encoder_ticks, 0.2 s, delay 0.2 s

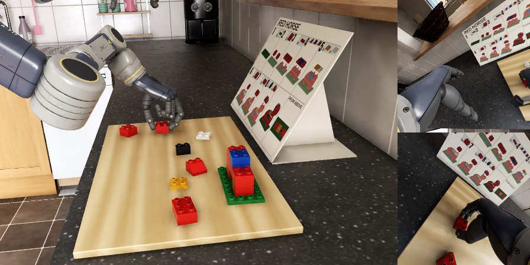R joints 20 56 -84 88 19 -88 81, 533 -53 933, 0 0 -100, 96 -29 0, 29, tips 15 23 125, 24 67 126, 6 68 125, -10 40 66, -22 39 59. L joints 37 92 -60 96 64 -98 51, 536 148 1218, 0 0 -100, -100 0 0, 96, tips 15 12 123, 21 -106 124, 4 -106 125, -13 -107 122, -28 -104 102. Torso joints 659. Base. Camera 286 -906 1253, 35 86 -36, 92 -39 -3
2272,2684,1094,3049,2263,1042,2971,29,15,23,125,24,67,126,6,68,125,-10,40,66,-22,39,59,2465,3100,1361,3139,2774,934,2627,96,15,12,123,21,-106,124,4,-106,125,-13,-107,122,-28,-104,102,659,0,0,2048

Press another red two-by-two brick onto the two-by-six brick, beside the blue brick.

2389,2712,1091,3119,2303,1045,2907,11,19,59,112,22,49,120,6,52,119,-10,40,61,-20,40,55,2464,3100,1360,3140,2773,934,2628,96,15,12,123,21,-106,124,4,-106,125,-13,-107,122,-28,-104,102,660,0,0,2048
